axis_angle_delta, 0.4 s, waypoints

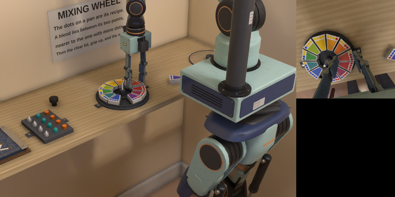R 400 84 48, 1 1 -100, -1 -100 -1, 46. Base. Camera -773 1053 861, 65 -57 -51, -66 -75 1

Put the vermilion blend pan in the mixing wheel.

rotation: -0.90 -0.22 -0.37 0.1; gripper: 5.7
base: 0.0 0.0 0.0
